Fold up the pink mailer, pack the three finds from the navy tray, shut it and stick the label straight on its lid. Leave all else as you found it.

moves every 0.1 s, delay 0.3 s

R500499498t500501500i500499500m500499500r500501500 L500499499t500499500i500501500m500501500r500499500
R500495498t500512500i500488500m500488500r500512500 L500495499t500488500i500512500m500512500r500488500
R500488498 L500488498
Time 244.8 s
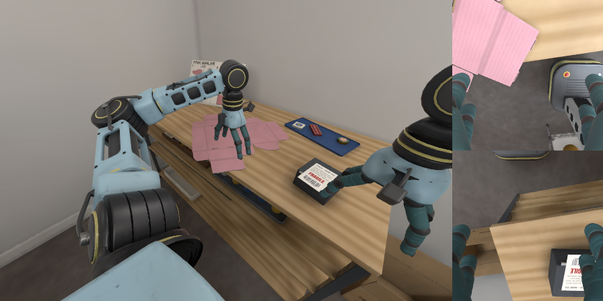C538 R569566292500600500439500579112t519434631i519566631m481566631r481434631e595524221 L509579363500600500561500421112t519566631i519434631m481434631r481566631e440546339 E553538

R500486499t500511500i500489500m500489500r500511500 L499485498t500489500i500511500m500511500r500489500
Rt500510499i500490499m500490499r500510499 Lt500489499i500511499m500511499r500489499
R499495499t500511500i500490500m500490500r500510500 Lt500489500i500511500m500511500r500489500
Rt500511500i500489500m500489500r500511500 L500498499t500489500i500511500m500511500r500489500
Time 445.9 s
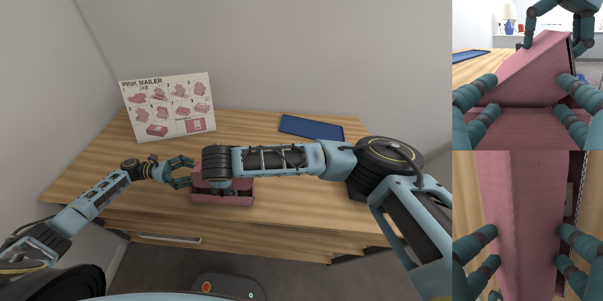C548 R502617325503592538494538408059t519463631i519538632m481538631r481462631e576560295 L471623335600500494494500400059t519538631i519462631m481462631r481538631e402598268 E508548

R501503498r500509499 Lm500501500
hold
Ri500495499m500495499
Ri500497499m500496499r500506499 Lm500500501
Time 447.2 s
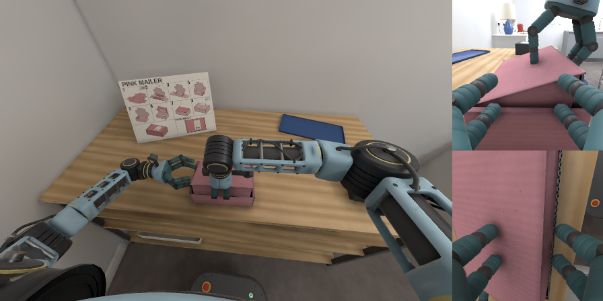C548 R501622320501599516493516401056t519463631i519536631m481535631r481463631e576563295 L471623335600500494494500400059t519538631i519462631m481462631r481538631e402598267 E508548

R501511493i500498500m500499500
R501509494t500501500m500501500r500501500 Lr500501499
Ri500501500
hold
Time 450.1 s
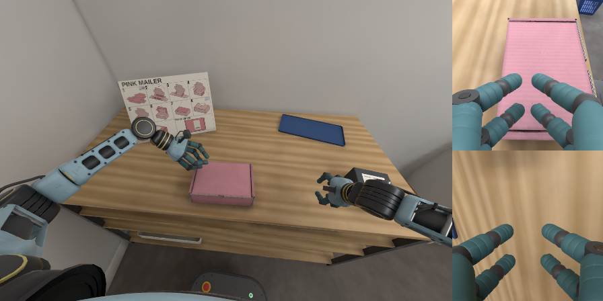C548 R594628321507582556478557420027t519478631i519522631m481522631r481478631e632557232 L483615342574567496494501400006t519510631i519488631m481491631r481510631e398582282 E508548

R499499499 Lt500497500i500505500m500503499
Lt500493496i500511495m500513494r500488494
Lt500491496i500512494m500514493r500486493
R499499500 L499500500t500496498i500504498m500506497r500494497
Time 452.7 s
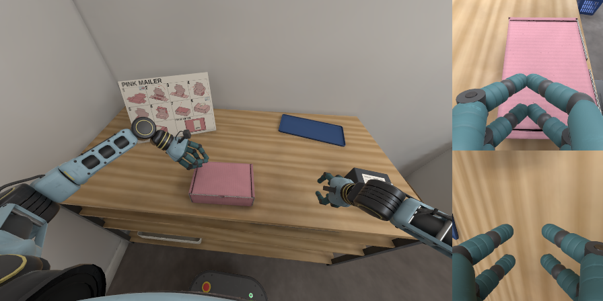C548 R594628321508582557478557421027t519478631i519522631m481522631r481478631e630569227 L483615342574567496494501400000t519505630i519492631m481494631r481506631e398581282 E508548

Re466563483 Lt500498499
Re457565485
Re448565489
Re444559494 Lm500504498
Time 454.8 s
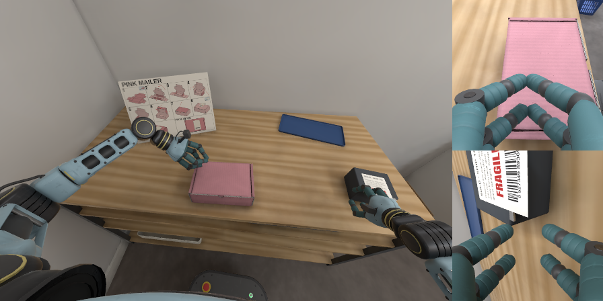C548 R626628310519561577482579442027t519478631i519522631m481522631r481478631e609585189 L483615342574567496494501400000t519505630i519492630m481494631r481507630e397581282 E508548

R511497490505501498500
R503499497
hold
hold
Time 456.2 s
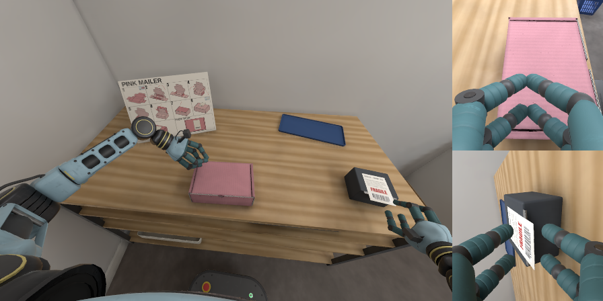C548 R642623299526543587480590462027t519478631i519522631m481522631r481478631e606579181 L483615342574567496494501400000t519505630i519492630m481493630r481507630e398581282 E508548

R506497497511519532500e494508500
R506497496512522536500e492510499
R507497496514524541500e491511500
R507497496516526545500e491512500
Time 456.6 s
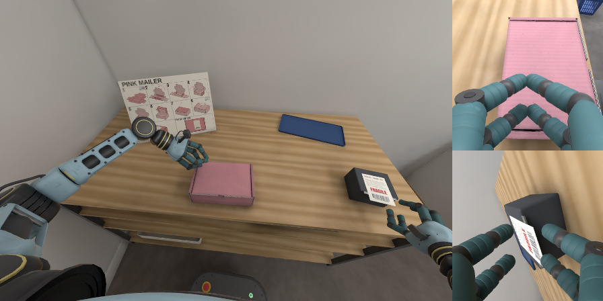C548 R644623299528542586451583475027t519478631i519522631m481522631r481478631e605581181 L483615342574567496494501400000t519505630i519492630m481493630r481507630e398581282 E508548

R508498496518528549500e490513501
R508498496520530553500e489514501
R507498496522532556500e489514502
R506498496524534559500e488515502
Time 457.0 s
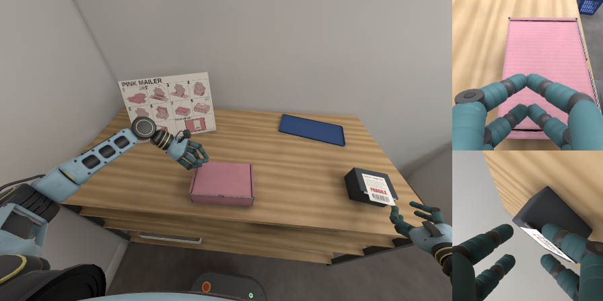C548 R647622298532542585411544511027t519478631i519522631m481522631r481478631e602584181 L483615342574567496494501400000t519505630i519492630m481493630r481507630e398581282 E508548

R506499495525535562500e487516503 Li500503499
R505499496527536565500e486517504
R504500496528537567500e486517505
R503500496529537568500e486517505
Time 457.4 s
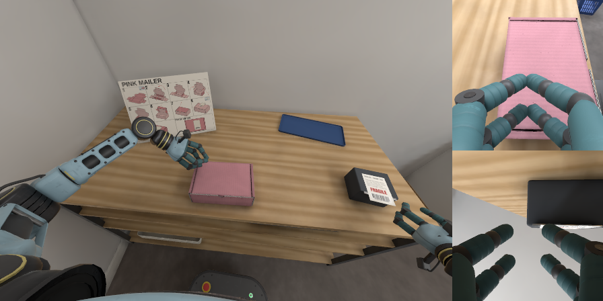C548 R649622297535543583412485545027t519478631i519522631m481522631r481478631e598589182 L483615342574567496494501400000t519505630i519492630m481493630r481507630e398581282 E508548

R502500497530538569500e486517506
R501501497531538570500e485517507
R499501498531538571500e485517508
R498501498531537571500e485516509
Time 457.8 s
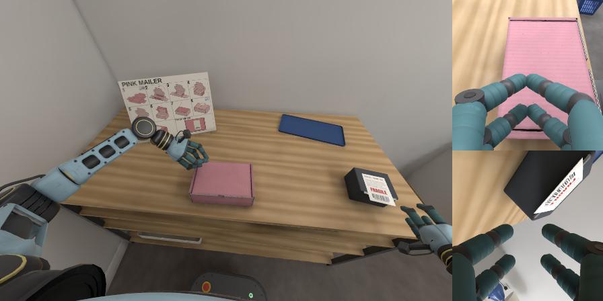C548 R650622296537544582484416552027t519478631i519522631m481522631r481478631e593594183 L483615342574567496494501400000t519505630i519492630m481493630r481507630e398581282 E508548

R497501499531537570500e485516509
R496502500531536569500e485515510
R495502501530535568500e485515510
R494502501529534567500e486515511
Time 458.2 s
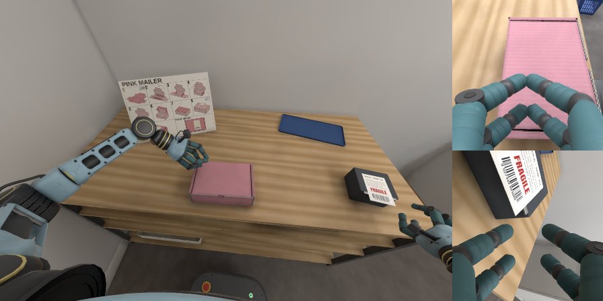C548 R650623295536545582566426512027t519478631i519522631m481522631r481478631e588600186 L483615342574567496494501400000t519505630i519492630m481493630r481507630e398581282 E508548

R494501502527532566500e486514511
R493501502526531563500e487513512
R493500503524529560500e487512512
R492501503523527557500e488511511
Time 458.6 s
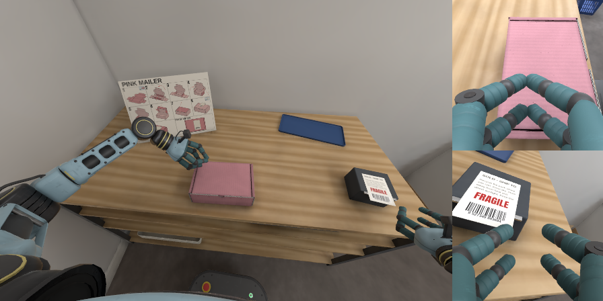C548 R648623296534545583594494465027t519478631i519522631m481522631r481478631e584605189 L483615342574567496494501400000t519505630i519492630m481493630r481507630e398581282 E508548

R492500504521525554500e489510511
R492500503519523551500e490509510
R493500503517521546500e491508510
R493500503515518542500e491507509
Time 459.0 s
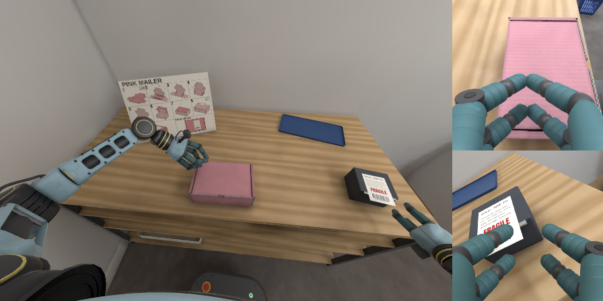C548 R645624297531544584562558447027t519478631i519522631m481522631r481478631e580608193 L483615342574567496494501400000t519505630i519492630m481493630r481507630e398581282 E508548

R493500503514516537500e492506508
R494500502512513532500e493505507 Li500504499
R495499502509511527500e495504506
R496499502507509521500e496503505
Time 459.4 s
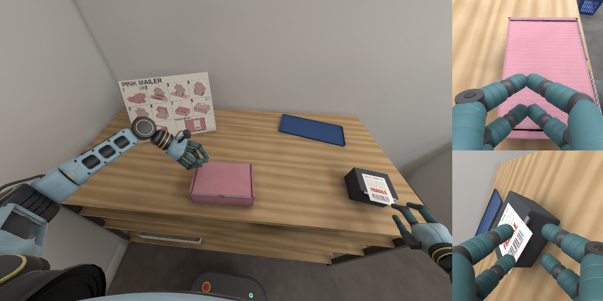C548 R643624298528543586522584450027t519478631i519522631m481522631r481478631e576611196 L483615342574567496494501400000t519505630i519492630m481493630r481507630e398581282 E508548

R497499501505507516500e497502504
R498499500504504510500
hold
hold
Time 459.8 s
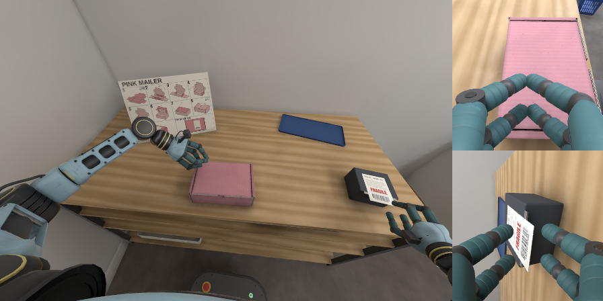C548 R642624299526543587491590458027t519478631i519522631m481522631r481478631e575612197 L483615342574567496494501400000t519505630i519492631m481493630r481507630e398581282 E508548

R500500499500500501500
hold
hold
hold
hold
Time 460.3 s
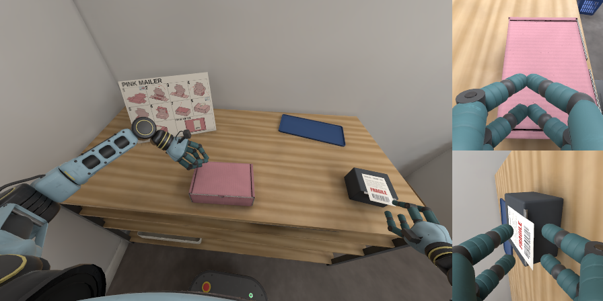C548 R642624299525542587488591460027t519478631i519522631m481522631r481478631e575612198 L483615342574567496494501400000t519505630i519492631m481493630r481507630e398581282 E508548

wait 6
R504504506t500505500i500495500m500495500r500504500 Lm500504499
R507508513
R510511519t500505500i500495500m500495500r500504500
R510512519500500499500t500505500i500495500m500495500r500504500
R508508514t500505500i500495500m500495500r500504500 Lt500499499i500503498
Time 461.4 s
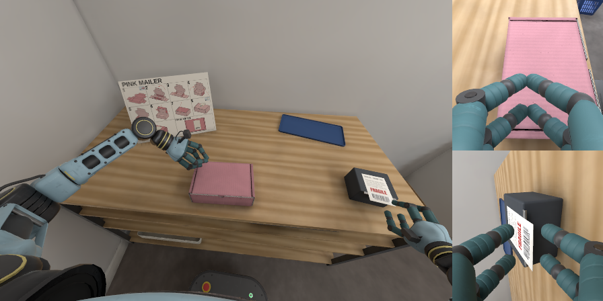C548 R643625301525542587488591459021t519482631i519519631m481519631r481481631e576613199 L483615342574567496494501400000t519505630i519492631m481493630r481507630e398581282 E508548

Rt500505500i500495500m500495500r500504500
Rt500505500i500495500m500495500r500504500
Rt500505500i500495500m500495500r500504500 Li500503499
Rt500505500i500495500m500495500r500504500
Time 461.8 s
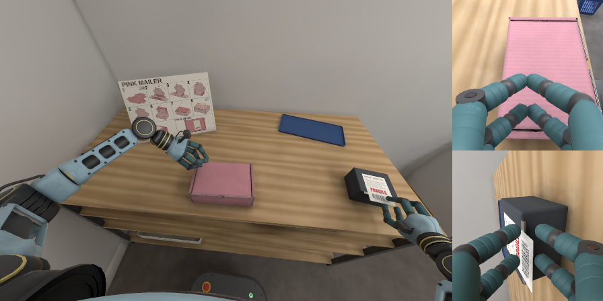C548 R645628306525542587489591459010t519487631i519514631m481514631r481485631e578614204 L483615342574567496494501400000t519506630i519492630m481494630r481507630e398581282 E508548

Rt500505500i500495500m500495500r500504500
Rt500504500i500495500m500495500r500504500 Lt500498500
Ri500495500m500495500r500504500
Rm500497500r500502501
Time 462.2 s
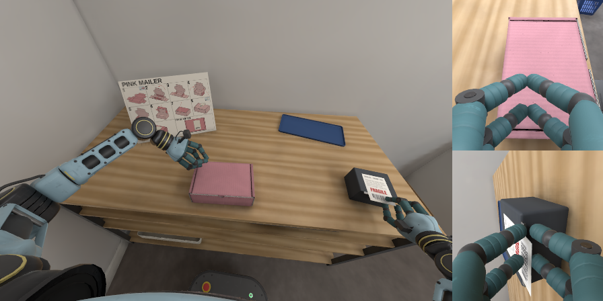C548 R645628307526542587489591459000t519493631i519509631m481509631r481489631e579614204 L483615342574567496494501400000t519506630i519492630m481494630r481507630e398581282 E508548

Rt500504498i500494497m500496498r500504498
Rm500496497 Lt500498499m500503498
Rt500506498i500493497m500494497r500505497
R500495499r500505498
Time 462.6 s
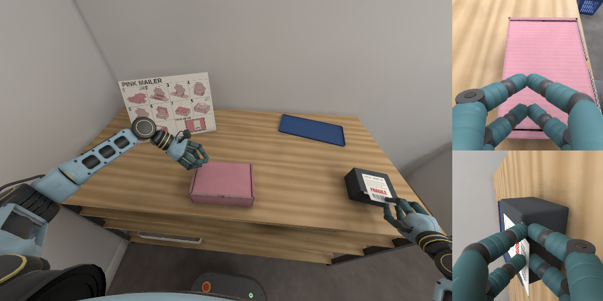C548 R645628306526542587489591459000t519494632i519507632m481506632r481491632e579614204 L483615342574567496494501400000t519506630i519492630m481494630r481507630e398581282 E508548

R500486499 Lm500503499
R500477499i500493497
R500471498t500504498
R500466498499500501500t500503498i500494497
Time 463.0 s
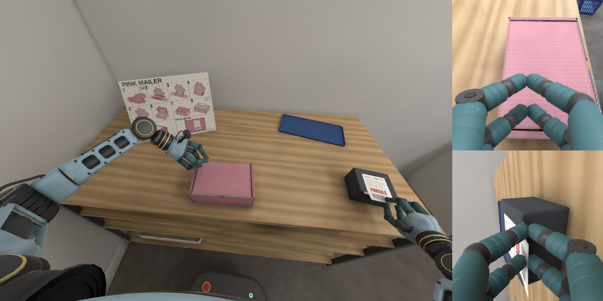C548 R645627307526542587489591459000t519495631i519507632m481505631r481491631e579614204 L483615342574567496494501400000t519505630i519492630m481493630r481507630e398581282 E508548

R500460499498500501500e518496502
R500464500497500501500
R500476500
R500488499
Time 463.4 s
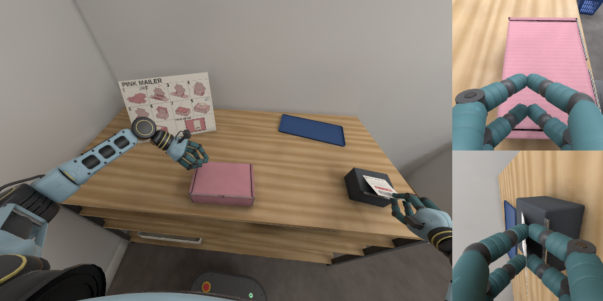C548 R645615306525544586488590458000t519495631i519507631m481505631r481492631e582614205 L483615342574567496494501400000t519505630i519492630m481493630r481507630e398581282 E508548

hold
Rt500503498i500495497m500496498
hold
hold
